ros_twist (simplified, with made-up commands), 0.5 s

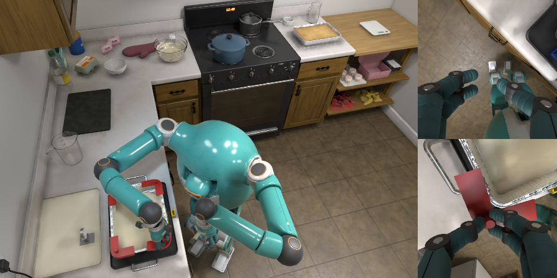R 422 14 1052, -5 4 -100, -92 -38 3, 3, tips 0 -10 145, 12 11 147, -12 8 146. L 339 149 1056, 3 0 -100, -11 -99 0, 24, tips 0 21 146, 12 -20 146, -12 -20 147. Base. Camera 744 404 2187, -57 -34 -75, -51 86 0

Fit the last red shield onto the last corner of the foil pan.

right_twist: {linear: {x: -0.011, y: 0.038, z: 0.000}, angular: {x: 0.01, y: 0.00, z: 0.23}}
right_gripper: {position: 0.000}
right_thumb: {thumb_x: 0.000, thumb_y: 0.000, thumb_z: 0.000}
right_index: {index_x: 0.000, index_y: 0.000, index_z: 0.000}
right_middle: {middle_x: 0.000, middle_y: 0.000, middle_z: 0.000}
left_twist: {linear: {x: 0.000, y: 0.000, z: 0.000}, angular: {x: 0.00, y: 0.00, z: 0.00}}
left_gripper: {position: 0.024}
left_thumb: {thumb_x: 0.000, thumb_y: 0.000, thumb_z: 0.000}
left_index: {index_x: 0.000, index_y: 0.000, index_z: 0.000}
left_middle: {middle_x: 0.000, middle_y: 0.000, middle_z: 0.000}
cmd_vel: {linear: {x: 0.000, y: 0.000}, angular: {z: 0.000}}
